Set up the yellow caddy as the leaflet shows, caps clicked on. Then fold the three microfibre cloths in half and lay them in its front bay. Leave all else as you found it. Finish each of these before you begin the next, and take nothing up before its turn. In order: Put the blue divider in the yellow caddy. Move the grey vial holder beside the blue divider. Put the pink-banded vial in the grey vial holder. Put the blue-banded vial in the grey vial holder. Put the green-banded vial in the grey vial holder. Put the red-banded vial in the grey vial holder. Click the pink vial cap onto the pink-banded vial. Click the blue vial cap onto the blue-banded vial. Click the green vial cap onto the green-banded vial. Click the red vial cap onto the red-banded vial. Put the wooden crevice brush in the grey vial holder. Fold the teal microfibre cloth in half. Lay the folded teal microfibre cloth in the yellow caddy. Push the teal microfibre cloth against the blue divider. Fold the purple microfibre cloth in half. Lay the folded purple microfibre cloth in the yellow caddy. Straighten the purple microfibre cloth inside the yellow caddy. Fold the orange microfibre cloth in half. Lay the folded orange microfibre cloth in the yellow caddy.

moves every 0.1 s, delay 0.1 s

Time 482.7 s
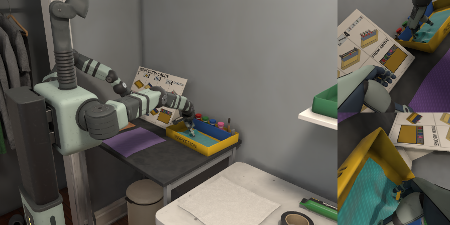C523 R530685631535594497481510598055t513489603i513579606m505536562r492534556e488609551 L463671650510599490416504446065t512500604i518422605m503422605r489421602e376588642

hold
Ri500501499
Ri500502499
Ri500503499
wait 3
R499499499
R499500501i501500500
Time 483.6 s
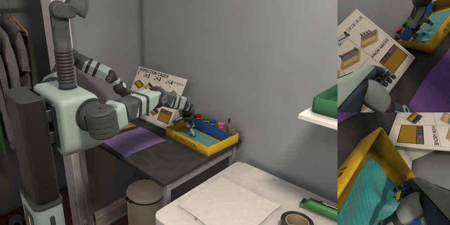C523 R530685631535594497481510598056t513490603i513580606m505536562r492534556e488609551 L463671650510599490416504446065t512500604i518422605m503422605r489421602e376588642

R500500502
R500500501
R499501501i500501500
R499501502
R499500502
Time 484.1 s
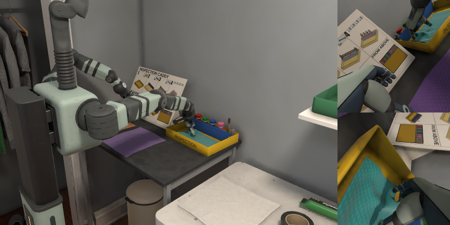C523 R531685633535594498481510598055t513490603i514578606m505536562r492534556e487613551 L463671650511599490416504446065t512500604i518422605m503422605r489421602e376588642

R500500502
hold
hold
R498500497i500504499
hold
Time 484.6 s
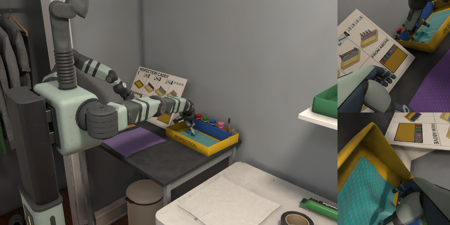C523 R531685634535594498481510598054t513490603i513577606m505536562r492534556e486619551 L463671650510599490416503446065t512500604i518422605m503422605r489421602e376588642

hold
Ri500502500
Ri500501500
hold
Ri500500501
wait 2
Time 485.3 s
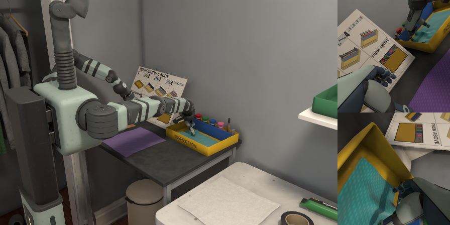C523 R531685635535594497481510598056t513490603i513580606m505536562r492534556e486619551 L463671650511599490416504446065t512500604i518422605m503422605r489421602e376588642

Ri500501499
Ri500503499
Ri500505498
Ri500507497
Ri500509497
Ri500510496
Ri500511496
Ri501510496
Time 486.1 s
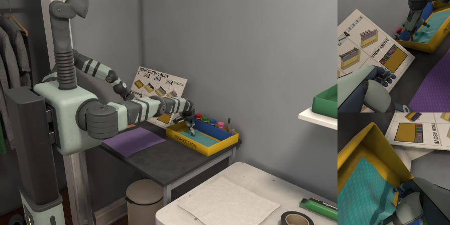C523 R531685634535594497481510598058t513490603i512584605m505536562r492534556e486619551 L463671650510599490416503446065t512500604i518422605m503422605r489421602e376588642

Ri501509496
hold
hold
R498497496i500503499
R498494496i499500500
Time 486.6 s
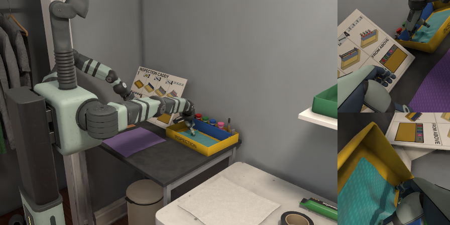C523 R531685634535594497481510598061t513490603i513590603m505536562r492534556e486619551 L463671650510599490416503446065t512500604i518422605m503422605r489421602e376588642

R499491495i500499500
R499490495i500498501
R498490494500502501500
R497492494501504502500
R497494494501508503500
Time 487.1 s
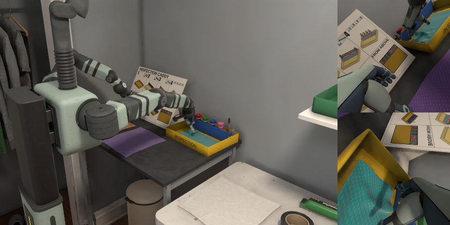C523 R531681633534594497483510598060t513490603i513589604m505536562r492534556e487611551 L463671650510599490416504446065t512500604i518422605m503422605r489421602e376588642

R497497494501511504500
R497498494501511505500
R497499494501512505500
R498499494501512505500
R497499494502511505500
